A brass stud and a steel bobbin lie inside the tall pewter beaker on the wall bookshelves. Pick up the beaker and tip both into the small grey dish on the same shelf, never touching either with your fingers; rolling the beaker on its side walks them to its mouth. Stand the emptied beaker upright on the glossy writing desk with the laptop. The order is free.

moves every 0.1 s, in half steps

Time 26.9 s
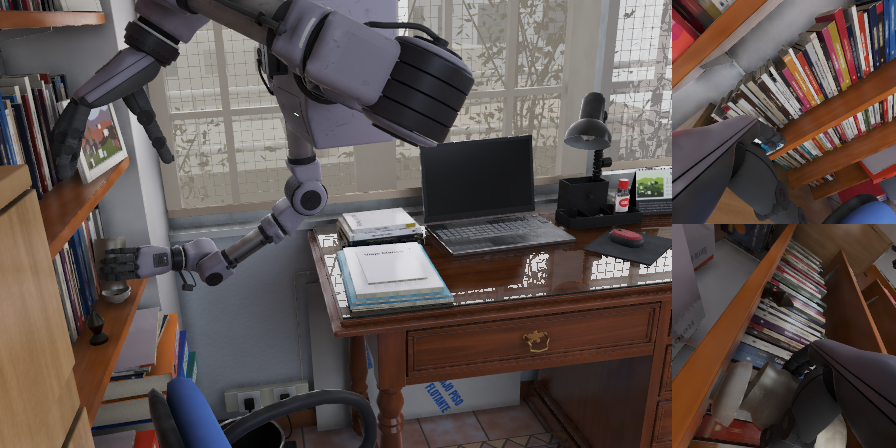C520 R355647584401507512486471405065t514505625i524585626m505586625r486587622l464584609e475609605 L428543431500600500596500528096t515512623i526395624m505394625r484394622l460398603e518522400

Rl498499500
Rl498499501
Rl498499501
R502498508506500501500t501532496l498498501
R503498520512500502500l498498500
R504498537523500504500l498499500
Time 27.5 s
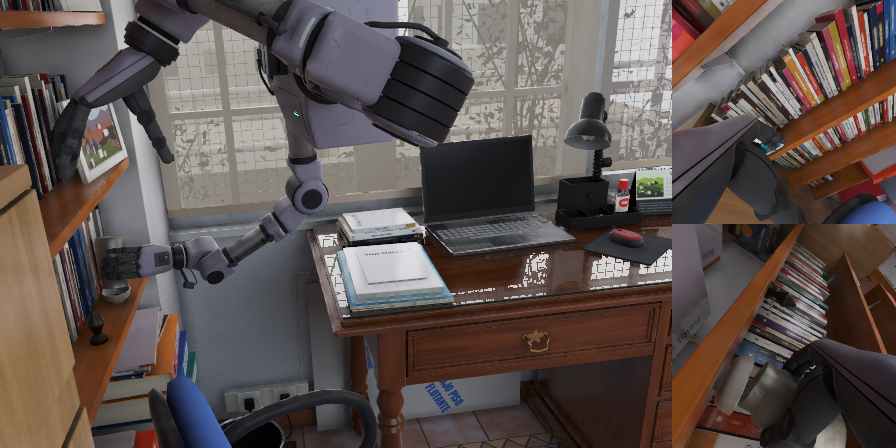C520 R355646587401506513486477404065t515505625i524585626m505586625r486587622l464584610e476608607 L428543431500600500596500528096t515512623i526395624m505394625r484394622l460398603e518522400

R505498549532500504500l498499500
R506500559536504506500l498498500
R505500560531508506500l498498500
R500504562523518504500l498498500
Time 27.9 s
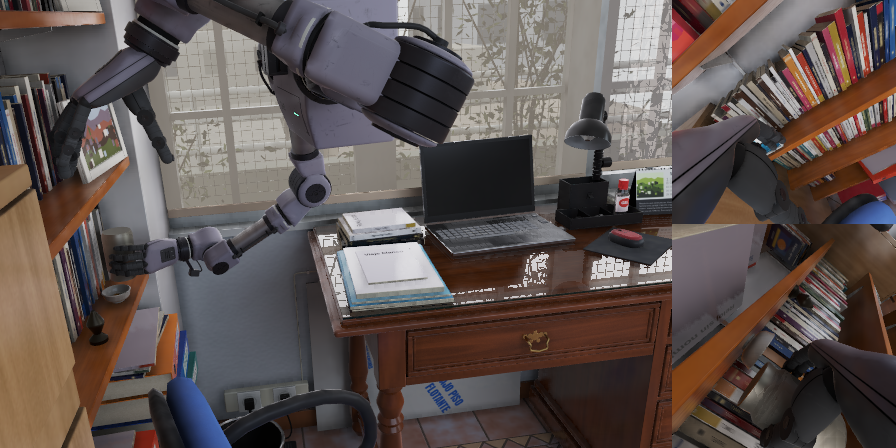C520 R356646599401499517483499401065t515505625i524585626m505586625r486587622l464584609e478606615 L428543431500600500596500528096t515512623i526395624m505394625r484394622l460398603e518522400

R498506565517528503500l498498500
R495508566512536502500l498498500
R496512564510538503500l498498500
R496514560508536502500l498499500
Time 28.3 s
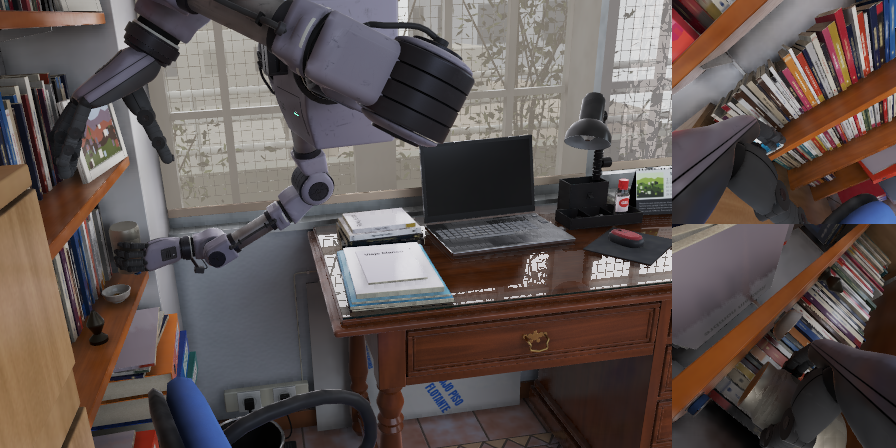C520 R356648612407495536464506407065t515505625i524585626m505586625r486587622l464583609e479606617 L428543431500600500596500528096t515512623i526395624m505394625r484394622l460398603e518522400

R494516556506530501500l498499500
R492518543504520500500l498499500
R492520527502512501500l498499501
R497524514l498499501
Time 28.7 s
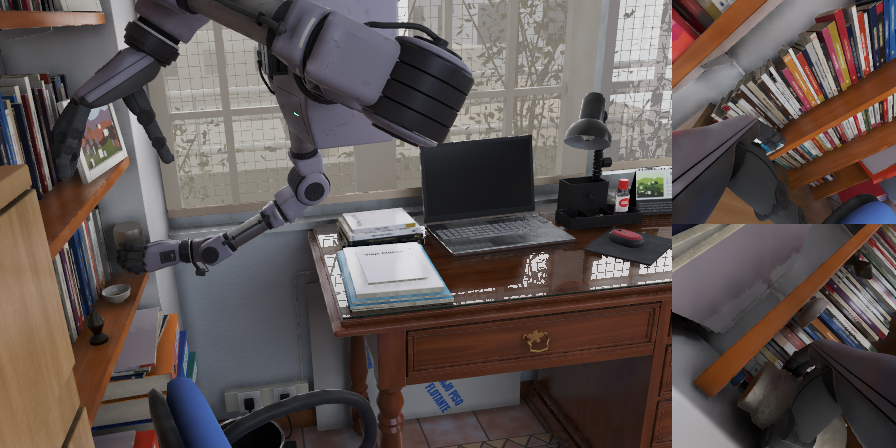C520 R355652622414492550449508414065t514505625i524585626m505586626r486587622l464584609e477606617 L428543431500600500596500528096t515512623i526395624m505394625r484394622l460398603e518522400

R499526506l498498501
R499522502r501494499l498497500
R501514498498500499500l497498500
R506508490496498500500t502531496l497498500
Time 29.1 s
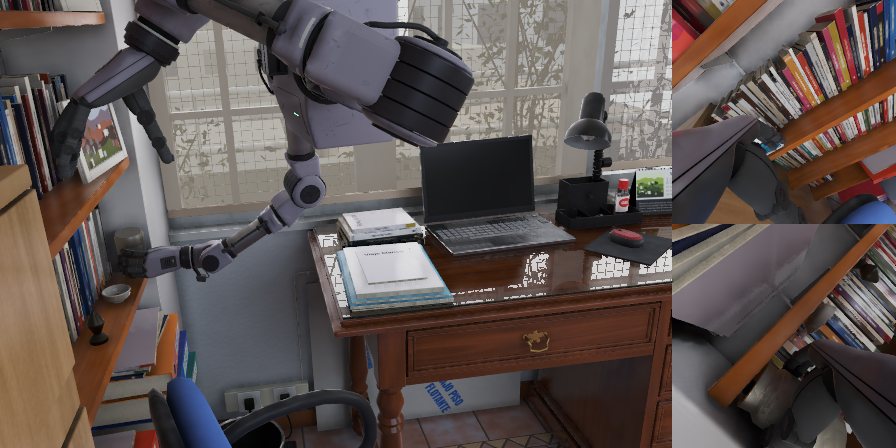C520 R355656622414492550449508414065t515505625i524585626m505586626r486587622l464584609e474607615 L428543431500600500596500528096t515512623i526395624m505394625r484394622l460398603e518522400

R513504482492496498500l498497500
R519502474489494499500l497497500
R524498474489494499500r501494500l497498500
R528498486491490500500r501494500l497500500
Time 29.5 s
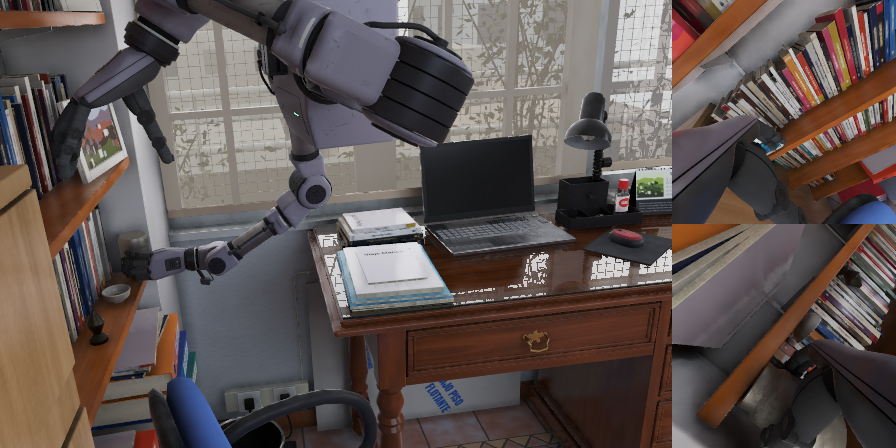C520 R359656617412497547453503412065t515505625i524585626m505586626r486587622l464583609e478607613 L428543431500600500596500528096t515512623i526395624m505394625r484394622l460398603e518522400

R528500504494484499500r501494500l497500500
R523500515498484499500r501494500l497499500
R520500518500488500500r501494500l497498501
R512498511r501494500l497498501
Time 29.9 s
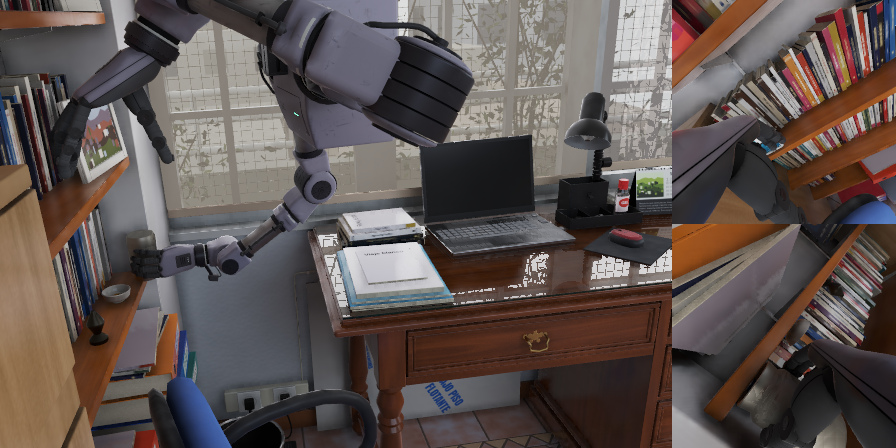C520 R363656619408498539461501408065t515505625i524585626m505586626r486587622l464584609e481605618 L428543431500600500596500528096t515512623i526395624m505394625r484394622l460398603e518522400

R507500508500498500500l497498501
Rl497498500
Rl497498500
Rl497499500
Rl497498500
Rt500532496l497497500
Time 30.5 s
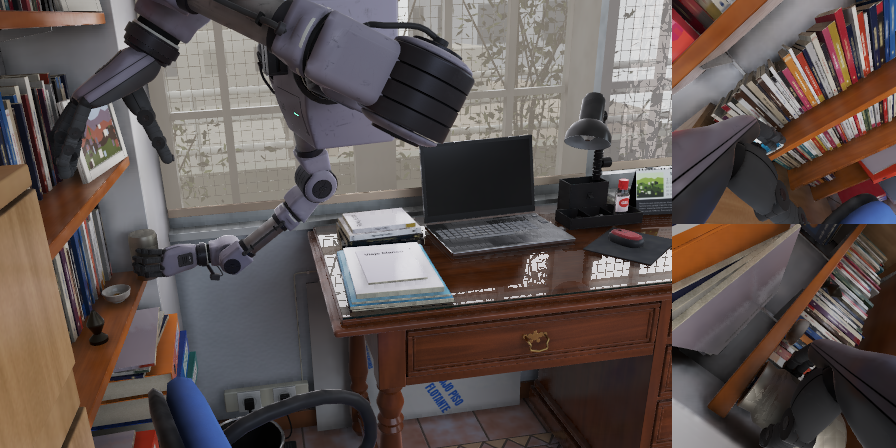C520 R364656620408498539461501408065t515505625i524585626m505586626r486587622l464583609e481605619 L428543431500600500596500528096t515512623i526395624m505394625r484394622l460398603e518522400

R498498499l497497500
R497494498l497499500
R496488500l497499500
R497482501497500501500l497499500
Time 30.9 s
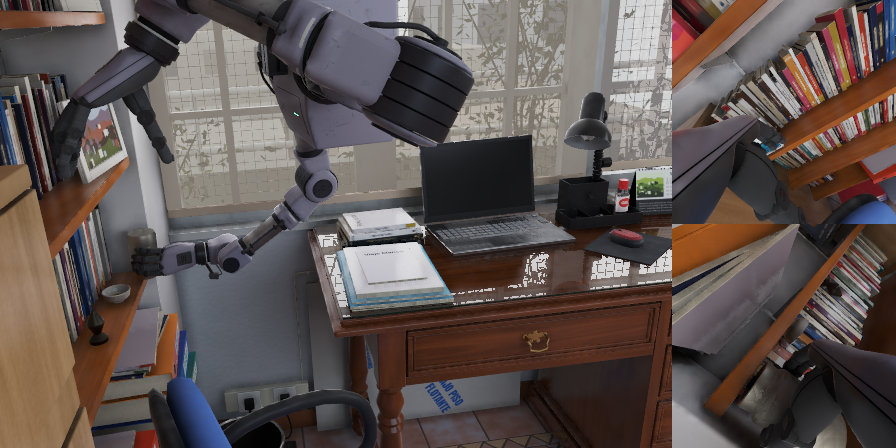C520 R363655619408498539461501408065t515505625i524585626m505586626r486587622l464584609e482604619 L428543431500600500596500528096t515512623i526395624m505394625r484394622l460398603e518522400

R505478503493502505500l497499500
R516480504486506508500r501494500l497499500
R529488509480510512500r501494500l497499501
R537494512473514515500l497498501
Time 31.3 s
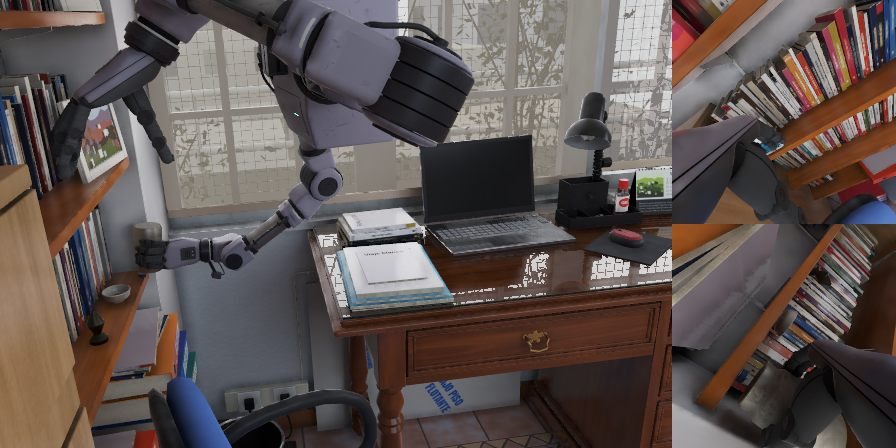C520 R367651621410497543457488410065t515505625i524585626m505586626r486587622l464584609e485604620 L428543431500600500596500528096t515512623i526395624m505394625r484394622l460398603e518522400

R541498514470516517500l497497501
R539500513470518517500l497497500
R534500512470518517500l496498500
R533500511470520517500l496498500
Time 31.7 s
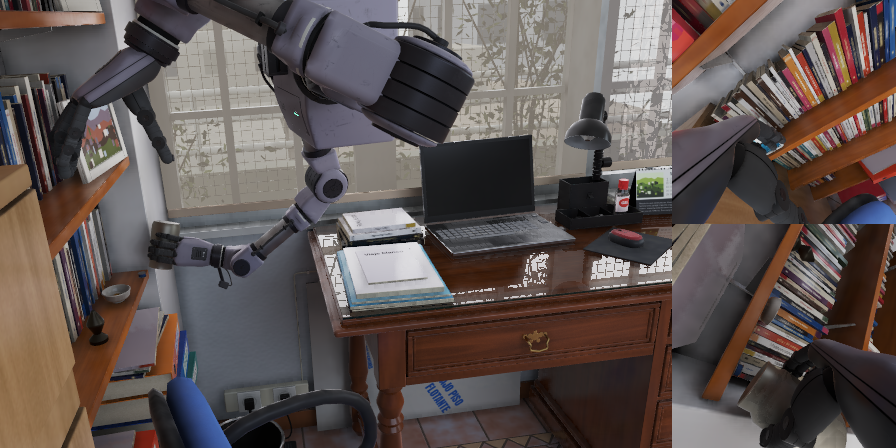C520 R376651624416498555450463422065t515505625i524585626m505586626r486587622l464583609e488604616 L428543431500600500596500528096t515512623i526395624m505394625r484394622l460398603e518522400

R529502509470520517500l497498500
R526502508470520517500l497498500
R524502507470520517500l496498500
R526504508471520516500l496498500
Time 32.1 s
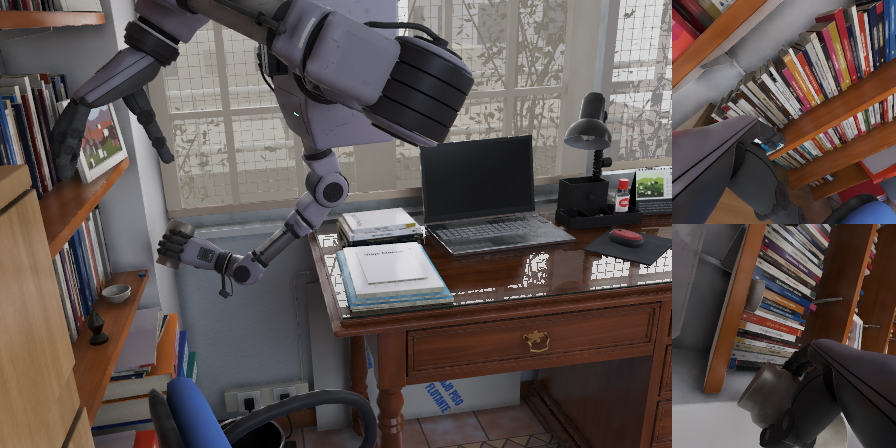C520 R381652626425502566446442440065t515505625i524585626m505586626r486587622l464583609e489606610 L428543431500600500596500528096t515512623i526395624m505394625r484394622l460398603e518522400

R524506507472520514500l496499500
R519506506472522514500l496499500
R516506504472522514500l496499500
R514506503470522513500l496498501
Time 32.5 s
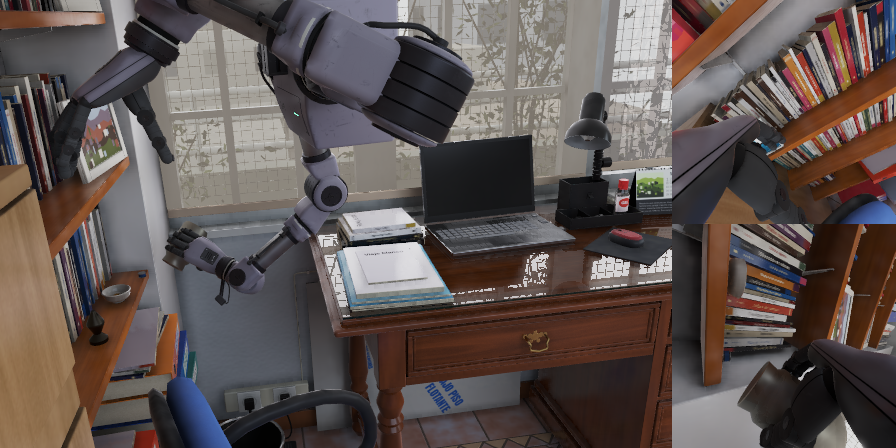C520 R386654628435510575445425462065t515505625i524585626m505586626r486587622l464584609e488607605 L428543431500600500596500528096t515512623i526395624m505394625r484394622l460398603e518522400

R512508502471524511500l496498501
R511506501471524511500l496497501
R507506499471524511500l496497500
R507508499472524509500l496498500
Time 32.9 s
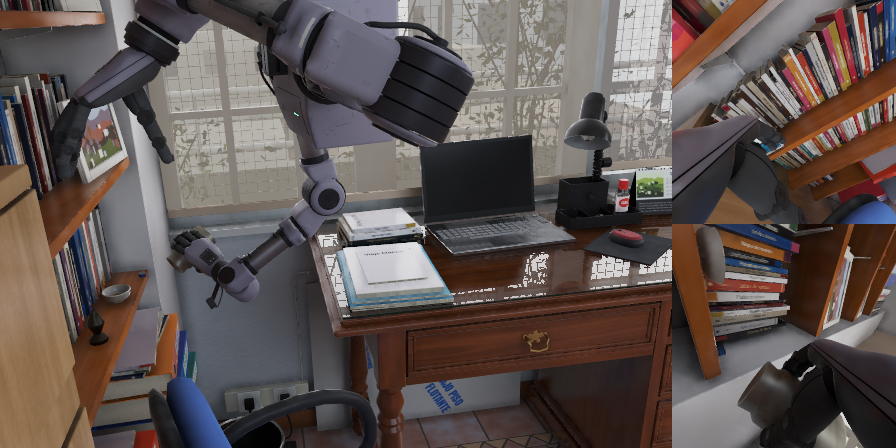C520 R388656628446520581447417485065t515505625i524585626m505586626r486587622l464583610e486608600 L428543431500600500596500528096t515512623i526395624m505394625r484394622l460398603e518522400

R503508499472524509500l496498500
R501508498470526508500l496498500
R498508499469524506500l496498500
R497508498469524506500r501494500l496498500
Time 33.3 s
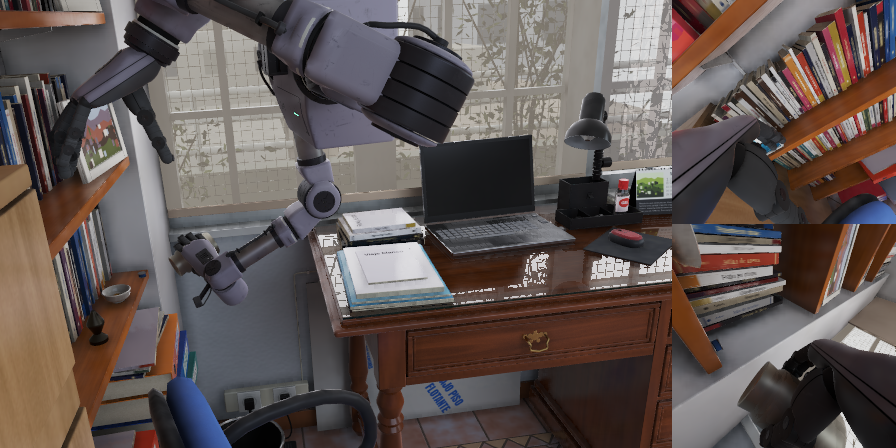C520 R390659628460537584452413516065t515505625i524585626m505586626r486586622l464583609e484609597 L428543431500600500596500528096t515512623i526395624m505394625r484394622l460398603e518522400

R493508496469526506500l496499500
R490508494470526504500r501494499l496499500
R489508496469524501500r501494499l496499500
R486508497469524501500r501494499l496498500
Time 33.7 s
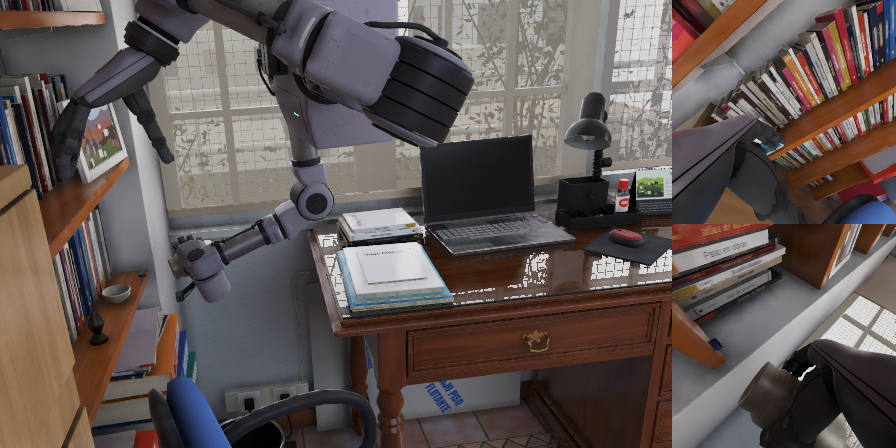C520 R388661627472552581459417539065t515505625i524585626m505586626r486586622l464584609e479609596 L428543431500600500596500528096t515512623i526395624m505394625r484394622l460398603e518522400

R481508496469524501500r501494500l496498500
R478508494469526498500r501494500l496499501
R478506494470524497500r501494500l496499501
R475506495468524496500t500531496r501494500l496498501
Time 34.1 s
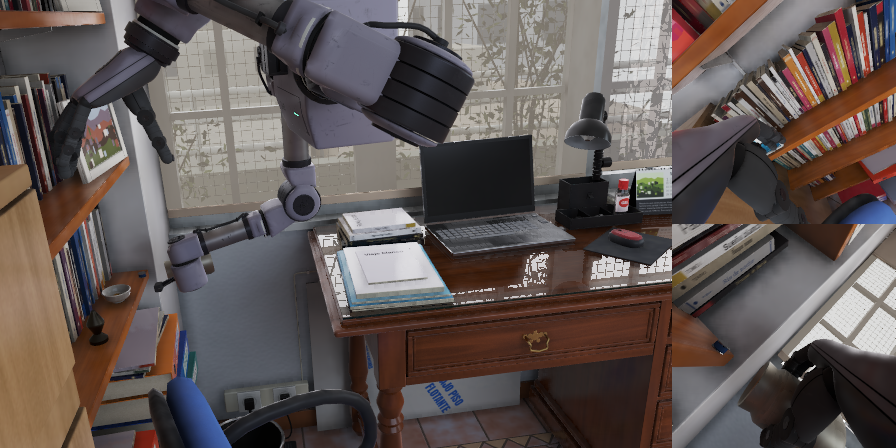C520 R385663626485569571468429563065t515505625i524585626m505586626r486587622l464584609e471610597 L428543431500600500596500528096t515512623i526395624m505394625r484394622l460398603e518522400

R471508495468522496500t499532496m501491499r501495500l500499500
R466508495467522493500
R464508494468522491500
R462508495470520492500
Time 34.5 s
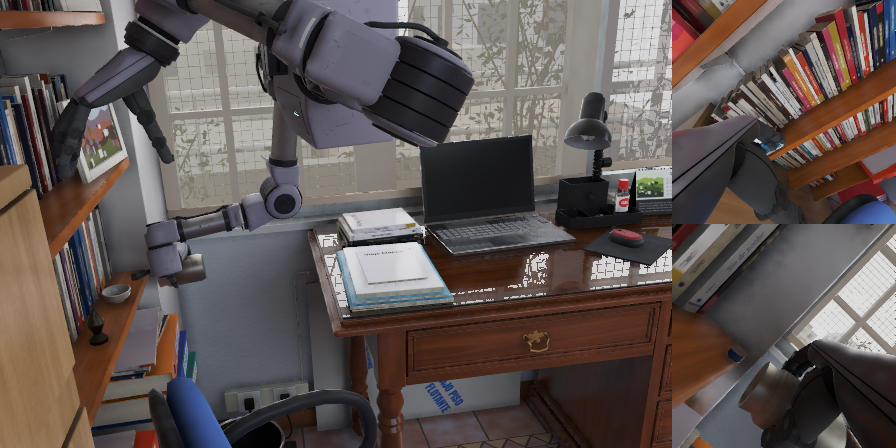C520 R378666624500585553478448583065t513505625i524585626m505586626r486587622l464584609e460609601 L428543431500600500596500528096t515512623i526395624m505394625r484394622l460398603e518522400

R468506496476516493500
R479502497482510495500t502532496i499487499r501495500l499498500
R491500500490504497500
hold
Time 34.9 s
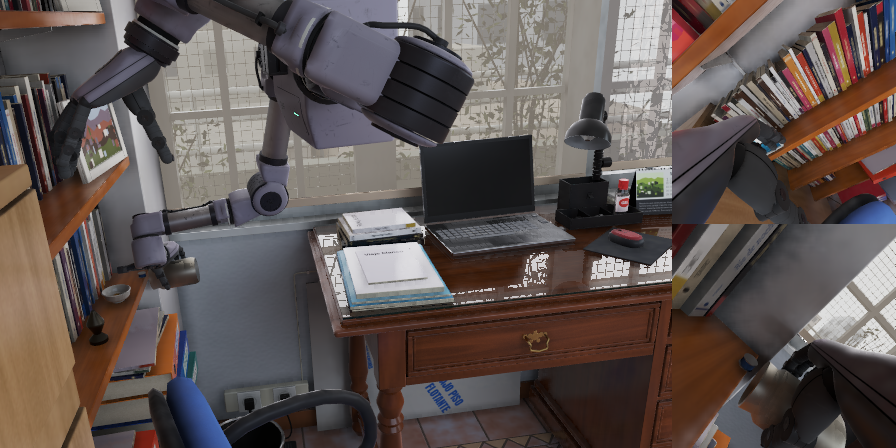C520 R375667623505590543483458589065t514505625i524585626m505586626r486587622l464584609e451607604 L428543431500600500596500528096t515512623i526395624m505394625r484394622l460398603e518522400

R500500500
Rl499500500
R498498499
R494498499500502496500
R488498498501502489500t502532496l499499501
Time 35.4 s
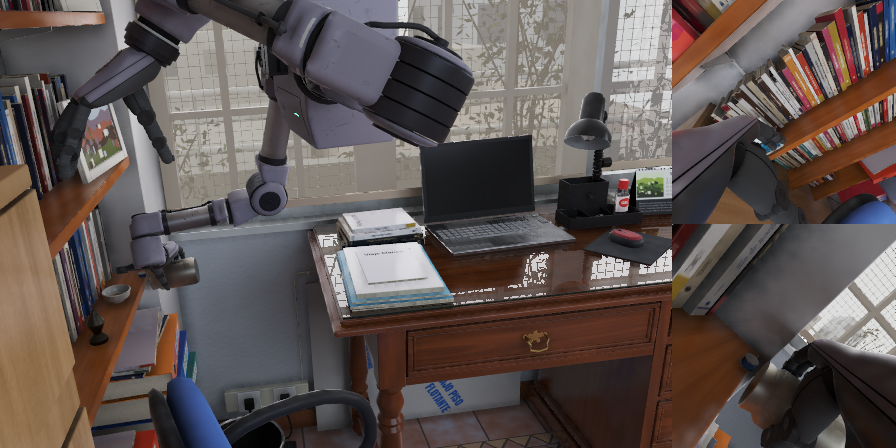C520 R374667623507590543482458589065t514505625i524585626m505586626r486587622l464584609e451607604 L428543431500600500596500528096t515512623i526395624m505394625r484394622l460398603e518522400

R483498497502500488500
R486500497501500489500l499497500
R492504498l499499500
R496508500500500500500
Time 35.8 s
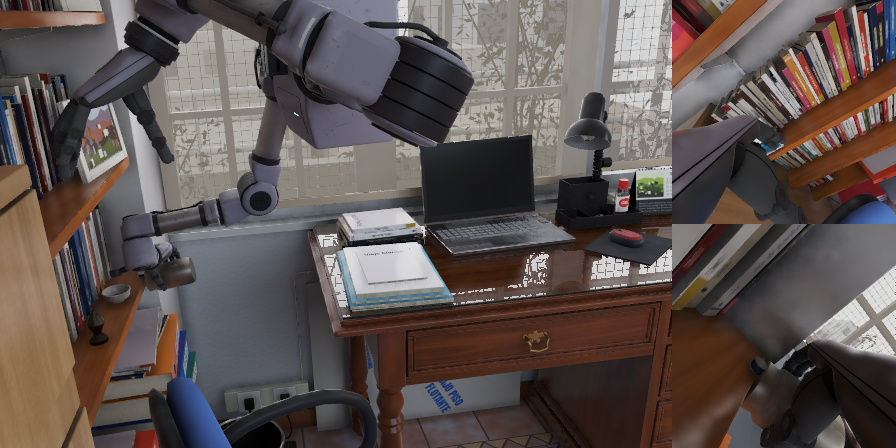C520 R372668623513589544480459589065t514505625i524585626m505586626r486587622l464584609e446606602 L428543431500600500596500528096t515512623i526395624m505394625r484394622l460398603e518522400

R500508500499500506500t502532496l499499500
R500508500499500511500l499498500
R502508501497500517500l499499500
R504510500497500521500
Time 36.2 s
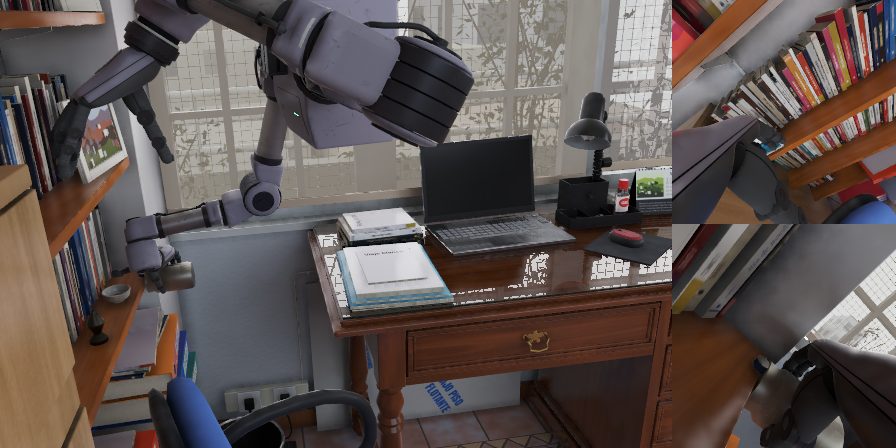C520 R372670623504590543484458589065t515505625i524585626m505586626r486587622l464583609e447606602 L428543431500600500596500528096t515512623i526395624m505394625r484394622l460398603e518522400

R506510501496500523500
R504510500498500524500i499486499l499499500
R502510501498500524500l499499500
R501512498498500524500
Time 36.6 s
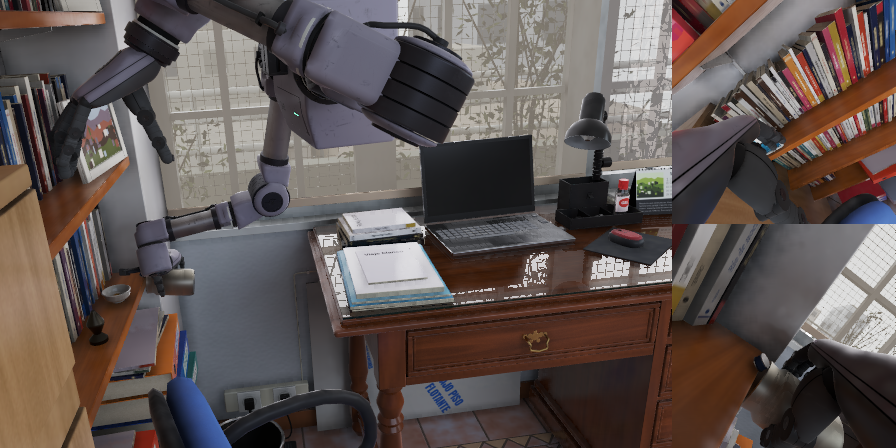C520 R372672623490591541490458590065t515505625i524585626m505586626r486587622l464583609e452607603 L428543431500600500596500528096t515512623i526395624m505394625r484394622l460398603e518522400

R503512499496500523500l499500500
R502512501497500521500t502532496l499500500
R500510500497500517500l499500500
R500508500499500511500
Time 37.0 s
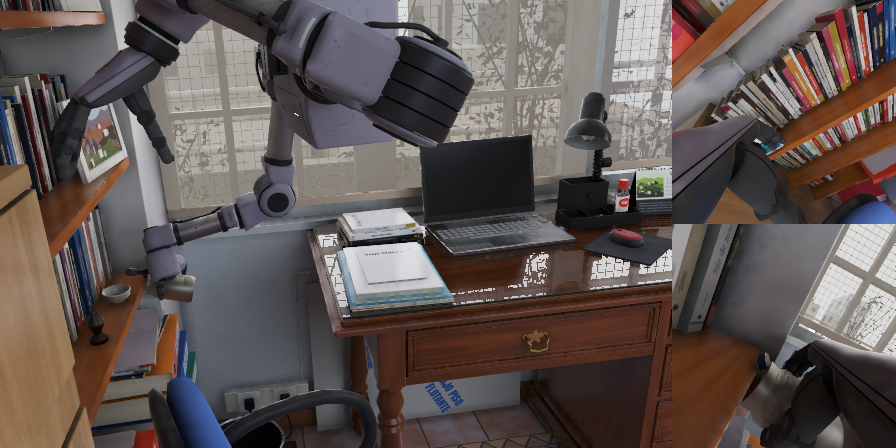C520 R372675623476589539497459591065t515505625i524585626m505586626r486587622l464584609e456608604 L428543431500600500596500528096t515512623i526395624m505394625r484394622l460398603e518522400

R502502501499500506500
R502496501
R502490501
R503486499
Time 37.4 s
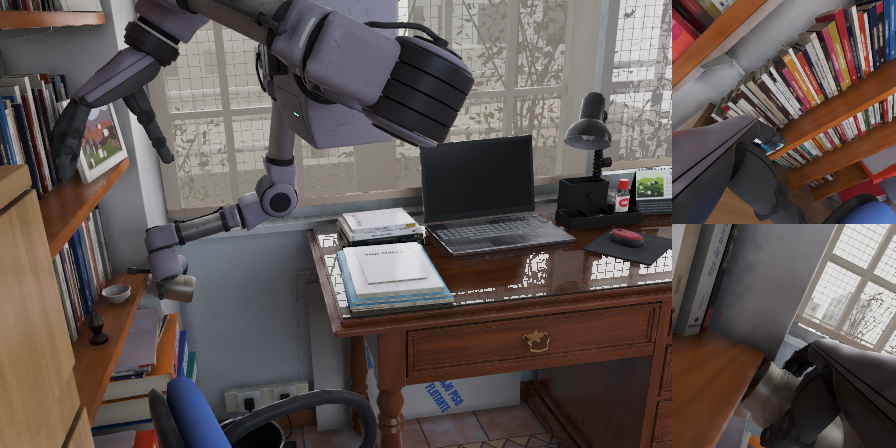C520 R372674623474588539498459591065t515505625i524585626m505586626r486587622l464584609e457608604 L428543431500600500596500528096t515512623i526395624m505394625r484394622l460398603e518522400

R504488500500500504500
R504494500499500511500
R508500502497500521500
R508502502496500528500
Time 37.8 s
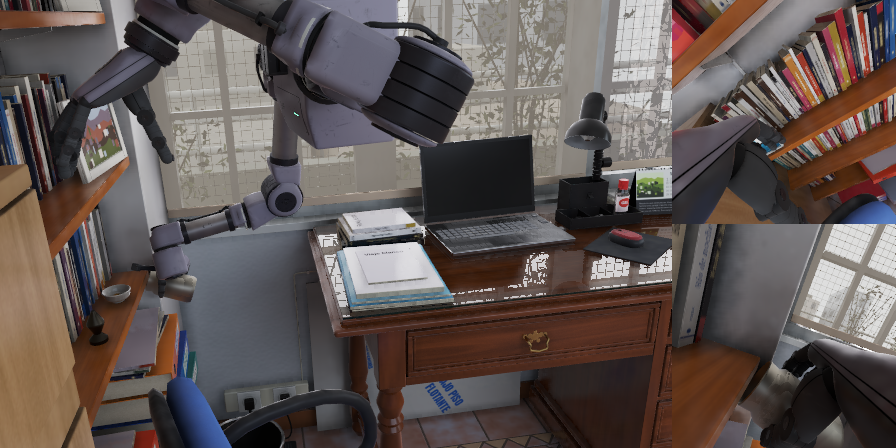C520 R373673623465586538502461592065t515505625i524585626m505586626r486587622l464584609e460608605 L428543431500600500596500528096t515512623i526395624m505394625r484394622l460398603e518522400

R508502502498500520500
R503500499
hold
hold
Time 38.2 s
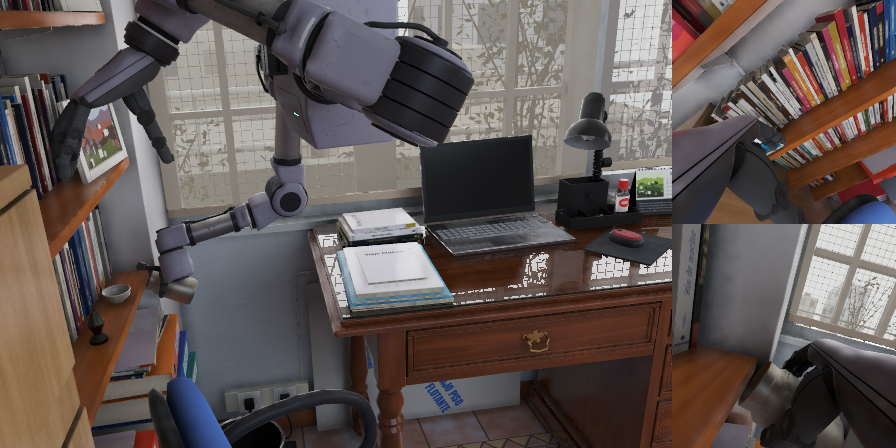C520 R373673623460584537505461592065t515505625i524585626m505586626r486587622l464584609e463609605 L428543431500600500596500528096t515512623i526395624m505394625r484394622l460398603e518522400

R505498503500500504500
R514496503500500509500
R530492508500496516500
R540488506503490520500
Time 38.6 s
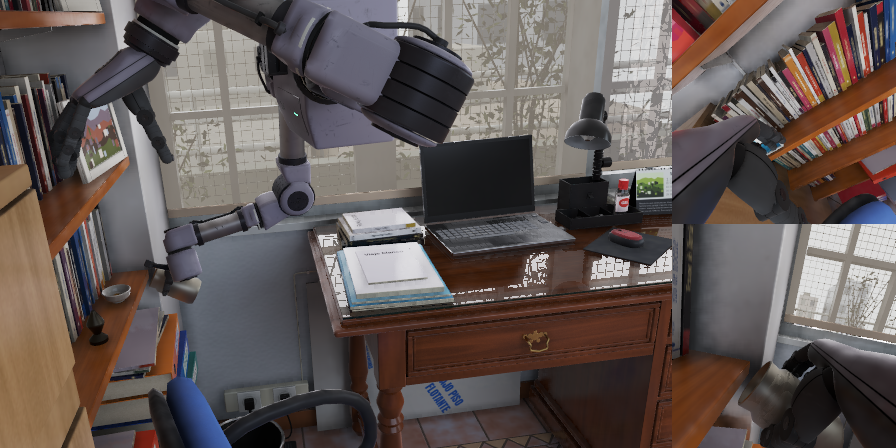C520 R377672624452580536506462592065t515505625i524585626m505586626r486587622l464584609e467609606 L428543431500600500596500528096t515512623i526395624m505394625r484394622l460398603e518522400

R545482505507484520500
R543474497513478519500
R538470494516474516500
R532470493517472514500
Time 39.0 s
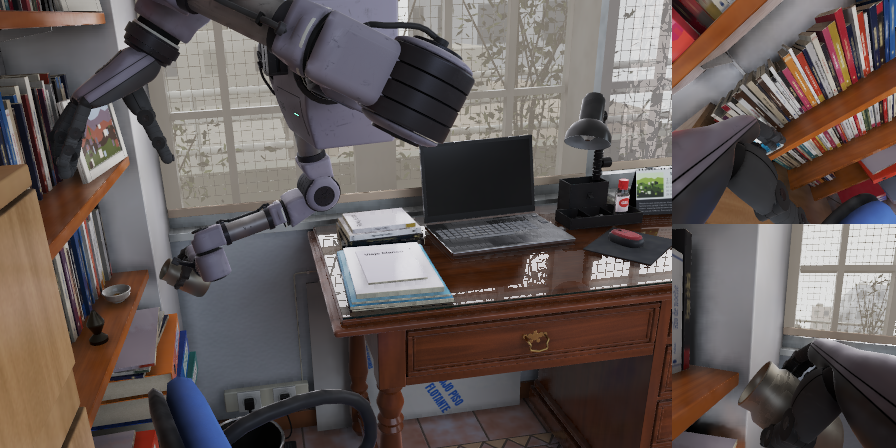C520 R384667623439571534498456590065t515505625i524585626m505586626r486587622l464584609e483607608 L428543431500600500596500528096t515512623i526395624m505394625r484394622l460398603e518522400

R522470494519470515500
R515472490519470515500
R507474488517470514500
R500474488517472514500
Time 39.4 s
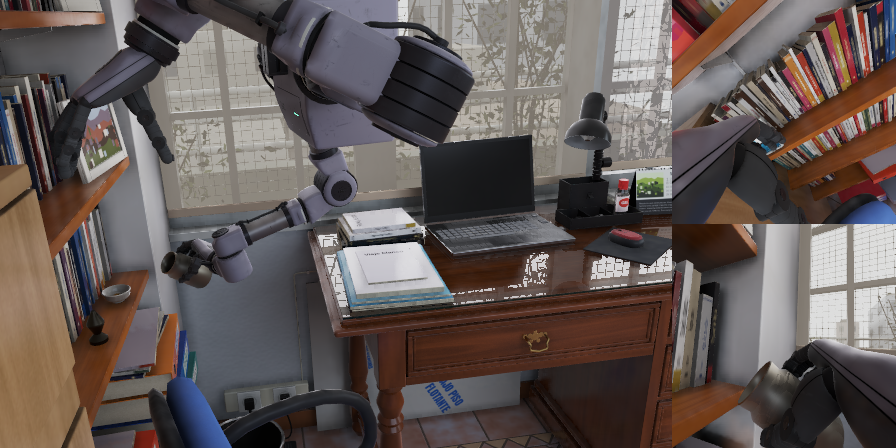C520 R387660621424559527483443580065t515505625i524585626m505586626r486587622l464584609e494605608 L428543431500600500596500528096t515512623i526395624m505394625r484394622l460398603e518522400

R492474489519472515500
R487474486519470515500
R481476485517470514500
R473476483517472514500
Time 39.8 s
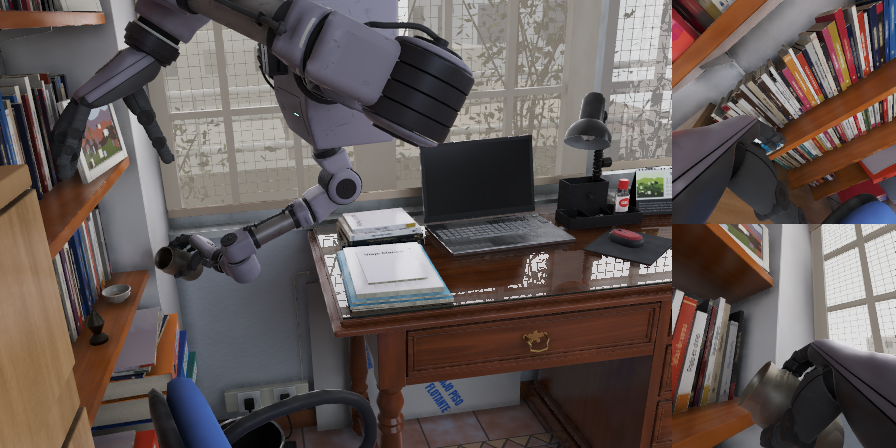C520 R383655618414548517474431568065t515505625i524585626m505586626r486587622l464584609e497604608 L428543431500600500596500528096t515512623i526395624m505394625r484394622l460398603e518522400

R464478482517472514500t503532496r501496500l500499500
R459478479517470514500
R453478481519470515500
R446478479519470515500
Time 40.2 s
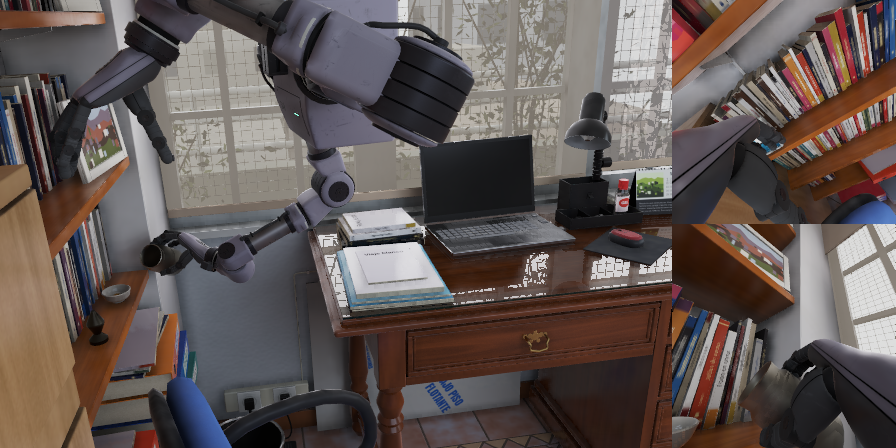C520 R374650613407538503469420552065t515505625i524585626m505586626r486587622l464583609e492605608 L428543431500600500596500528096t515512623i526395624m505394625r484394622l460398603e518522400

R438480476517470514500
R433480476517472514500
R429482476517474514500
R427484475515474513500
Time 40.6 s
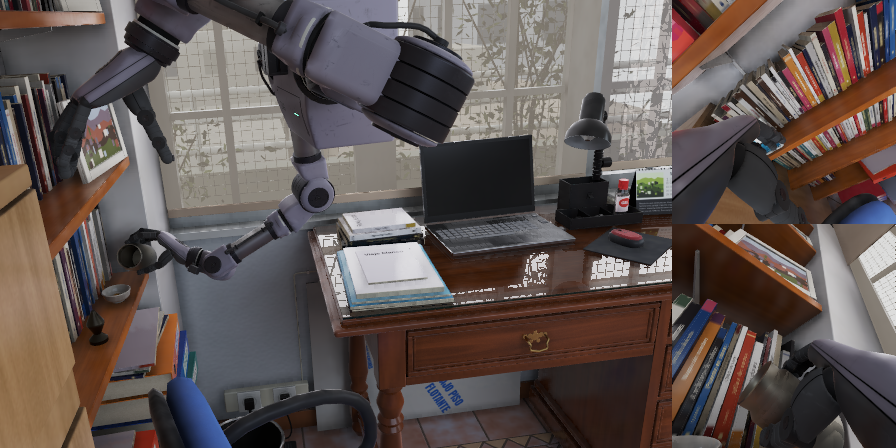C520 R360646607405529488469412536065t515505625i524585626m505586626r486587622l464583609e480608608 L428543431500600500596500528096t515512623i526395624m505394625r484394622l460398603e518522400

R440488480513480510500
R461492487508486507500
R482496495
R494498499502498501500
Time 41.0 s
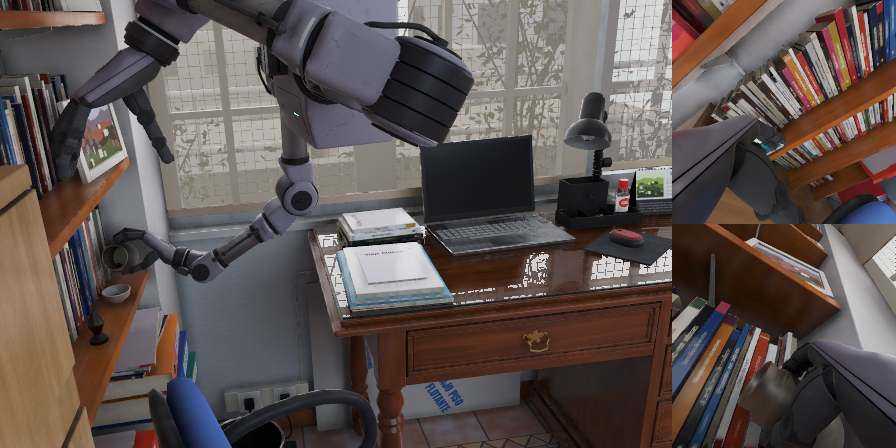C520 R353645604405526481470409529065t515505625i524585626m505586626r486587622l464583609e470609607 L428543431500600500596500528096t515512623i526395624m505394625r484394622l460398603e518522400

hold
hold
R500500500504502500500
R499502497511502501500
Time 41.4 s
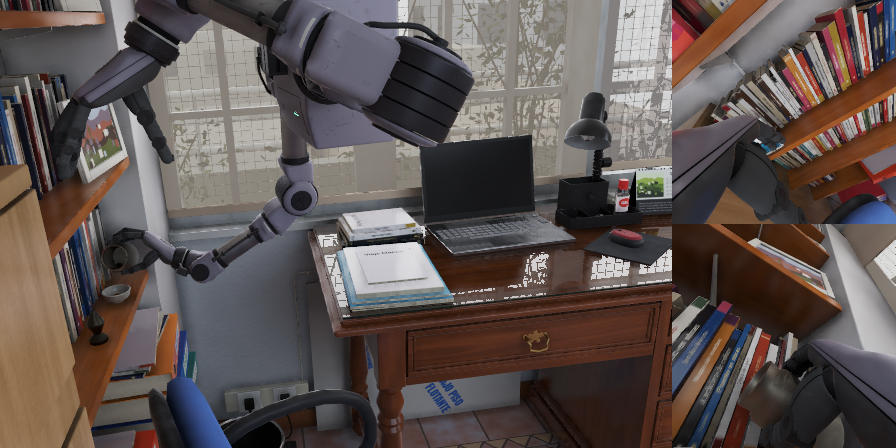C520 R353645604405526482470409527065t515505625i524585626m505586626r486587622l464583609e469609606 L428543431500600500596500528096t515512623i526395624m505394625r484394622l460398603e518522400

R499506493520504502500
R500506491529506502500
R501504487535504503500
R502504485536502504500
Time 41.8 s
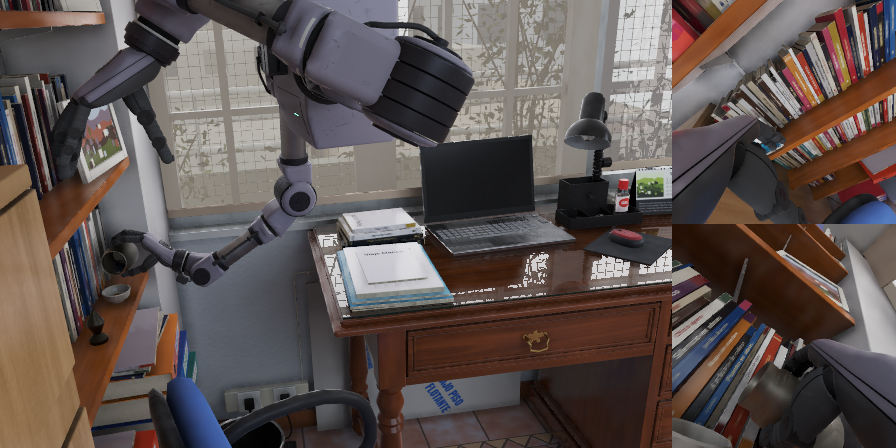C520 R353646602404527491473404508065t516505625i524585626m505586626r486587622l464583609e468609605 L428543431500600500596500528096t515512623i526395624m505394625r484394622l460398603e518522400

R502502485536502504500t501532496r501496500
R502502485536500504500
R502502488534500505500
R501500489532500504500
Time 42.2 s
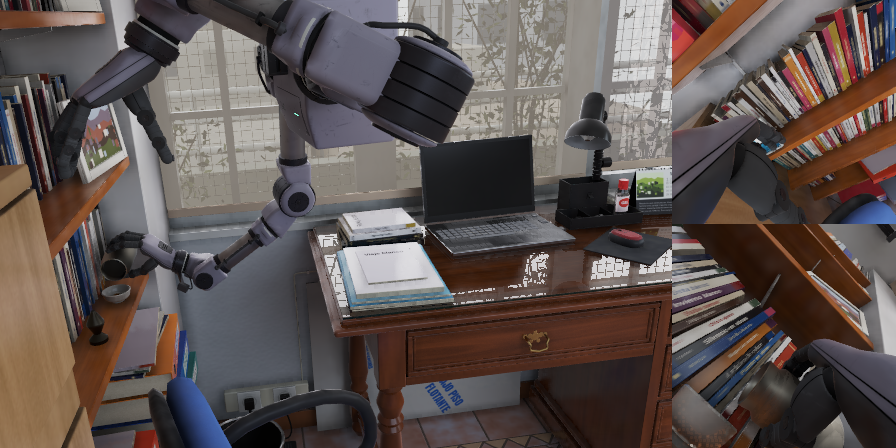C520 R353646600403525498476404484065t516505625i524585626m505586626r486587622l464583609e468609604 L428543431500600500596500528096t515512623i526395624m505394625r484394622l460398603e518522400

R500498488528500504500
R501498489524498502500
R501500489523498504500
R500500491523500504500
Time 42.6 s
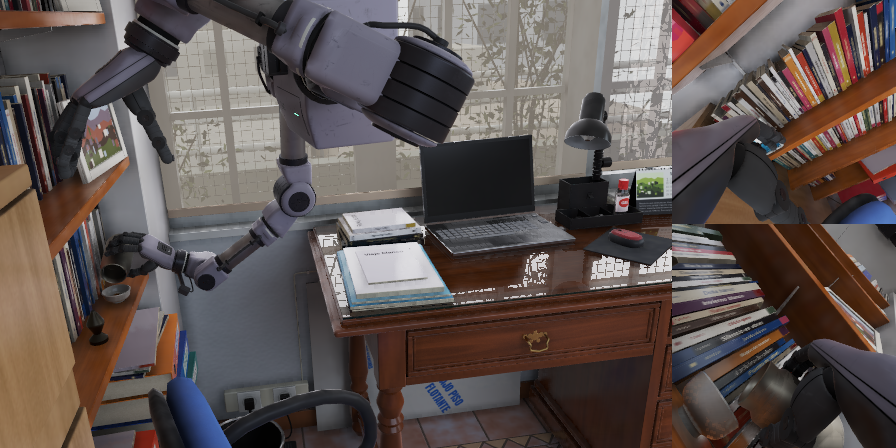C520 R353646598403522502478408467065t516505625i524585626m505586626r486587622l464583609e468609605 L428543431500600500596500528096t515512623i526395624m505394625r484394622l460398603e518522400

R501500489523500504500
R501498489524500502500t500532496r501496500
R502500488526500503500
R501498487526500503500
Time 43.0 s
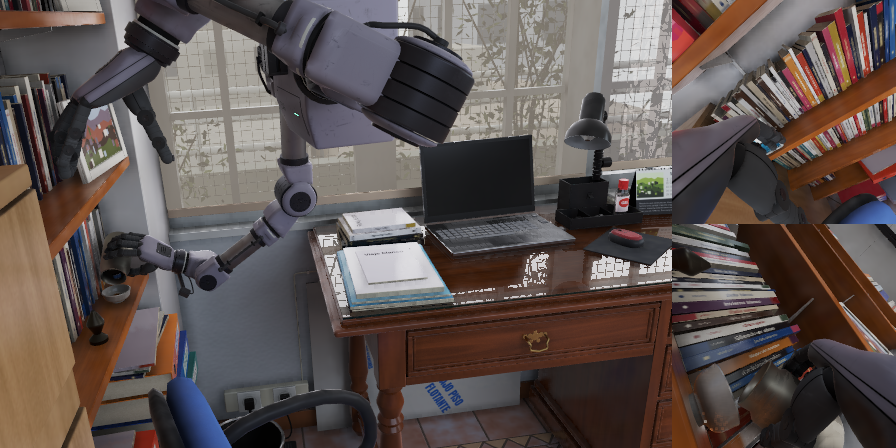C520 R353646595402520506480415451065t515505625i524585626m505586626r486587622l464583609e469609605 L428543431500600500596500528096t515512623i526395624m505394625r484394622l460398603e518522400

R502498485528500504500
R503498486532500504500
R502500485534500505500
R502500485532500504500
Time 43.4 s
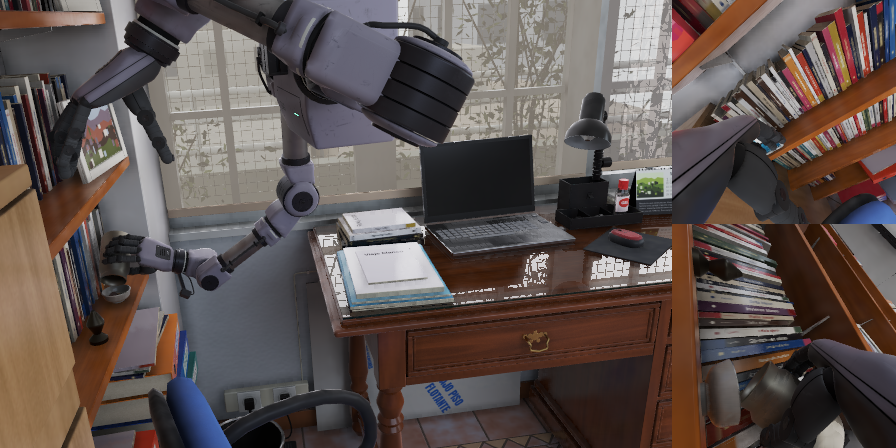C520 R354646592402515510482427434065t515505625i524585626m505586626r486587622l464583609e470609605 L428543431500600500596500528096t515512623i526395624m505394625r484394622l460398603e518522400

R502500485530498503500
R502500485528498504500
R501502487528500504500
R502502485528500504500
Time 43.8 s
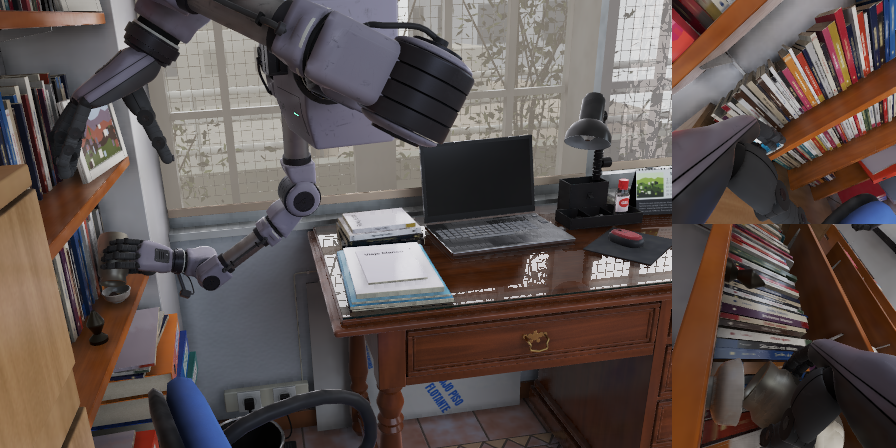C520 R354646589401510512484442420065t515505625i524585626m505586626r486587622l464583609e471609604 L428543431500600500596500528096t515512623i526395624m505394625r484394622l460398603e518522400

R503502486526500503500
R502502488526500503500
R501502487526500503500
R501502487526500503500
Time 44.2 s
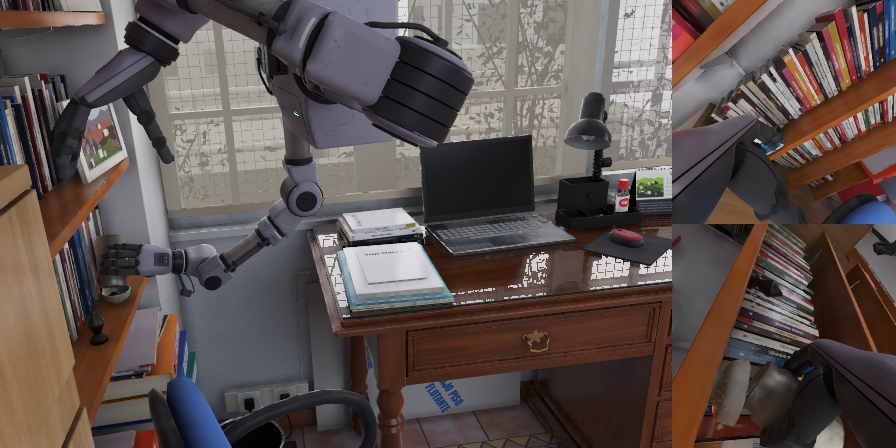C520 R355646587401505513486457411065t515505625i524585626m505586626r486587622l464583609e473609604 L428543431500600500596500528096t515512623i526395624m505394625r484394622l460398603e518522400

R502502488523500504500
R501502489521500503500
R499502493517498503500
R500500496511498501500
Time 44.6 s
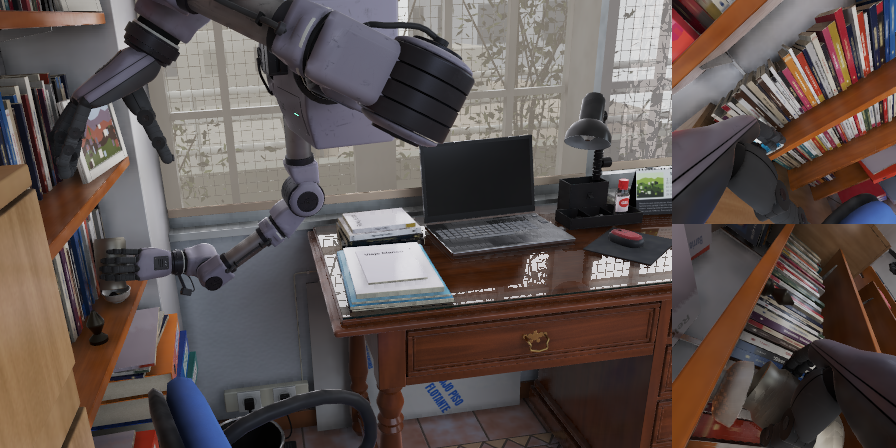C520 R355647585401501513487470406065t515505625i524585626m505586626r486587622l464583609e473609604 L428543431500600500596500528096t515512623i526395624m505394625r484394622l460398603e518522400

hold
hold
hold
R499496502496500500500
R501492507489500499500
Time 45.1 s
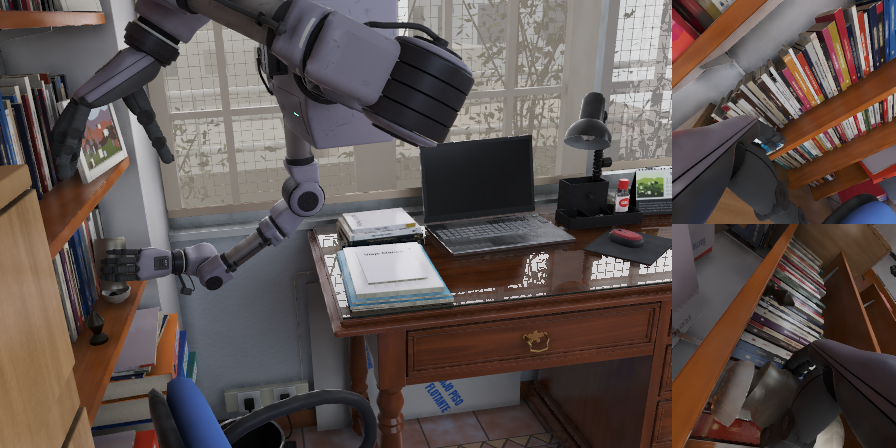C520 R355647585401501513487470406065t515505625i524585626m505586626r486587622l464583609e474609604 L428543431500600500596500528096t515512623i526395624m505394625r484394622l460398603e518522400

R504486514479500497500
R505484519471500495500
R505480524464500496500
R505478524461502496500t499532495r501495500
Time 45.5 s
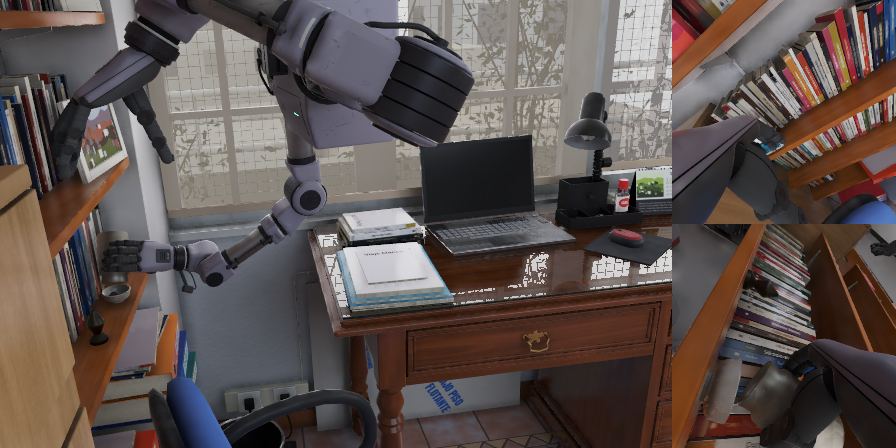C520 R356644588401507512486452413065t515505625i524585626m505586626r486587622l464583609e475609606 L428543431500600500596500528096t515512623i526395624m505394625r484394622l460398603e518522400

R507480525461502496500
R511486522460500494500
R513490521460500494500
R514492519461500496500
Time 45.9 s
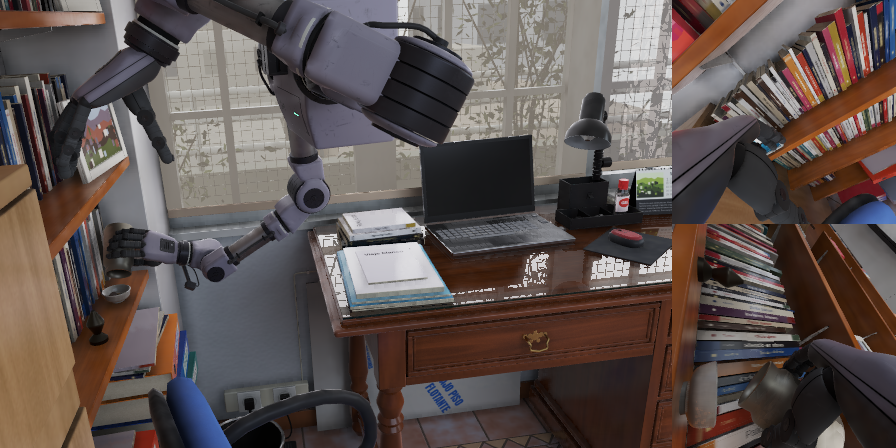C520 R357641592401514510483433428065t514505624i524585626m505586626r486587622l464583609e477608608 L428543431500600500596500528096t515512623i526395624m505394625r484394622l460398603e518522400

R514494519461500496500
R513494519461500496500
R514494519460502494500
R515496518462502495500t502532496
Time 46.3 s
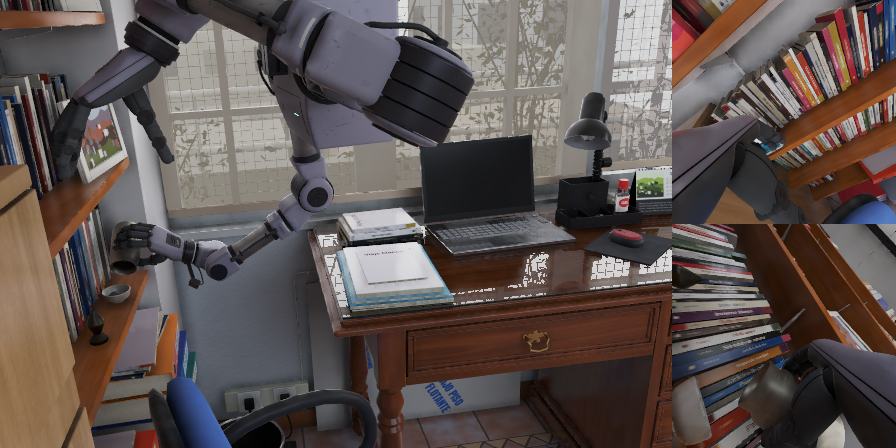C520 R361640596402520505480414453065t514505624i524585626m505586626r486587622l464583609e480608609 L428543431500600500596500528096t515512623i526395624m505394625r484394622l460398603e518522400

R515496518461500496500
R514494519461500496500
R514494519460500494500
R514496519462500495500
